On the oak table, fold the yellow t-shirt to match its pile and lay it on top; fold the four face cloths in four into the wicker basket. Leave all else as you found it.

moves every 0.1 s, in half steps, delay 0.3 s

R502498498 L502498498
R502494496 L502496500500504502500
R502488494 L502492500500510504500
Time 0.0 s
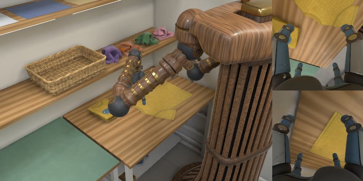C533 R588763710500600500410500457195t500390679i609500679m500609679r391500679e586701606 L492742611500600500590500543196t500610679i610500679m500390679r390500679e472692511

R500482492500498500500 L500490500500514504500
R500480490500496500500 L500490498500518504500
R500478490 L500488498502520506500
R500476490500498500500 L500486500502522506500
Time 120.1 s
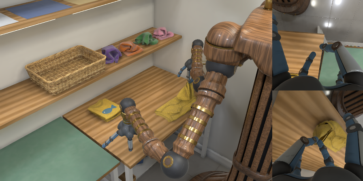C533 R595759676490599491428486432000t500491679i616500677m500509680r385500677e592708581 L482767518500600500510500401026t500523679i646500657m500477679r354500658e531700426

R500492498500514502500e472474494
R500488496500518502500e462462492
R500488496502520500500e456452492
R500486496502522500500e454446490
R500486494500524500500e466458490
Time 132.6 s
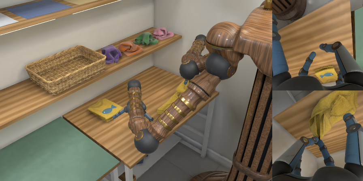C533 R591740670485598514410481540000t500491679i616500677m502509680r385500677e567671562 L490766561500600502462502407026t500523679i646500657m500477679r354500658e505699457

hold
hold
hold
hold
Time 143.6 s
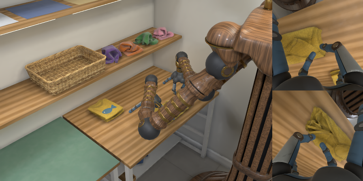C533 R570768652500600500427500432028t500476679i646500658m500524679r354500657e587699549 L516777594500600500475500403027t500523679i646500658m500477679r354500657e509711490

L504490500500492502500
L502496500
L502498498500500500500
hold
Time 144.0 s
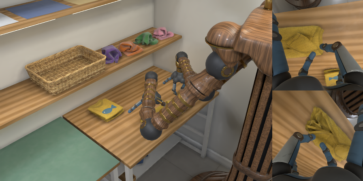C533 R570768652500600500427500432028t500476679i646500658m500524679r354500657e587699549 L516772594501600500492500400027t500523679i646500658m500477679r354500657e512713491

L502498500
B500503492
B501507478
B502512463
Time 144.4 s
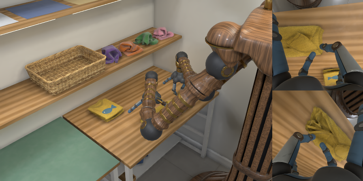C533 R570768652500600500427500432028t500476679i646500658m500524679r354500657e587699549 L516772594500600500493500400027t500523679i646500658m500477679r354500657e512713491

B503516451
B504519441
B505521434
B505522430
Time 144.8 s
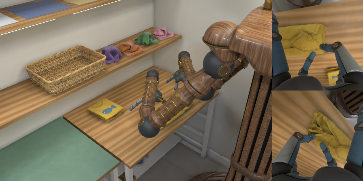C533 R576768654500600500423500436028t500476679i646500658m500524679r354500657e587699551 L519771600500600500486500401027t500523679i646500658m500477679r354500657e508713497

B505521431
B504520435
B503518442
B503515451
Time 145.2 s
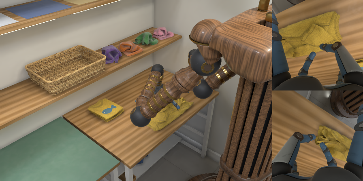C533 R595768660500600500412500453028t500476679i646500658m500524679r354500657e586699556 L529772618500600500467500406027t500523679i646500658m500477679r354500657e498713519

B502511464
B501506480
hold
hold
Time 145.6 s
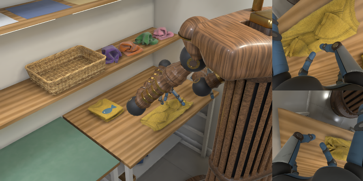C533 R614768661500600500405500469028t500476679i646500658m500524679r354500657e586699561 L541772632500600500451500413027t500523679i646500658m500477679r354500657e493713541

L512500500500506500500t500502500m500498500 B500500500
L522502504500514500500t500506500m500494500
L530506506500518500500
L534506506500520500500
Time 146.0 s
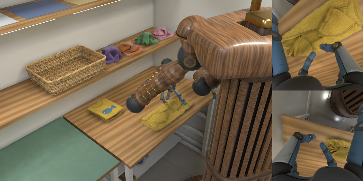C533 R618768661500600500404500473028t500476679i646500658m500524679r354500657e587699562 L544771634500600500448500415027t500523679i646500658m500477679r354500657e493713545

L538508504500524500500
L540510504500526500500
L540514504502528500500
L538518504502528500500
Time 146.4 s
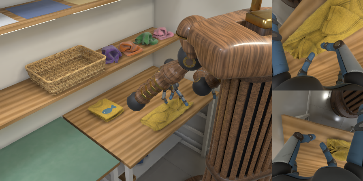C533 R618768661500600500404500473028t500476679i646500658m500524679r354500657e587699562 L550773636500600499437500422038t500529679i646500658m500472679r354500657e494712549

L534522504500528500500
L528526502500526500500
L524528500502524500500
L520526500502522500500
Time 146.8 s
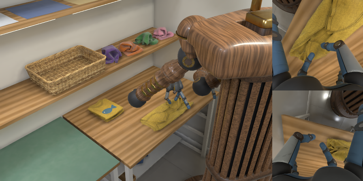C533 R618768661500600500404500473028t500476679i646500658m500524679r354500657e586699562 L558776637500600500422500437038t500529679i646500658m500471679r354500657e495710555

L516522498500518500500
L512518498500514498500
L506510498500508500500
L504502498
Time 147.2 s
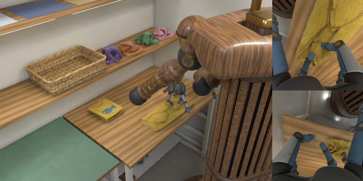C533 R618768661500600500404500473028t500476679i646500658m500524679r354500657e586699562 L563783638499600500412499453038t500529679i646500658m500471679r354500657e496710558

hold
hold
hold
L502500494
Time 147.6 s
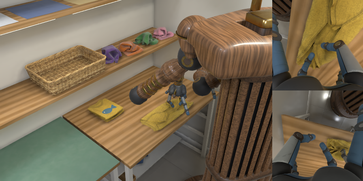C533 R618768661500600500404500473028t500476679i646500658m500524679r354500657e586699562 L564785637499600500409499459038t500529679i646500658m500471679r354500657e497709559

L504502488
L504504484
L504508486
L504512490
L502514496
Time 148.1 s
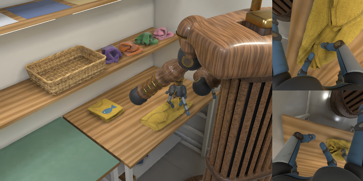C533 R618768661500600500404500473028t500476679i646500658m500524679r354500657e586699562 L565786636500600500409500459038t500529679i646500658m500471679r354500657e497710558

L500514500e498498502
L500514500
hold
hold
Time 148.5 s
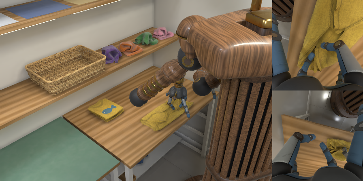C533 R618768661500600500404500473028t500476679i646500658m500524679r354500657e586699562 L565788634500600500409500459038t500529679i646500658m500471679r354500657e497711556

hold
Lt500498500m500501500
Lt500495500m500504500
Lt500495500
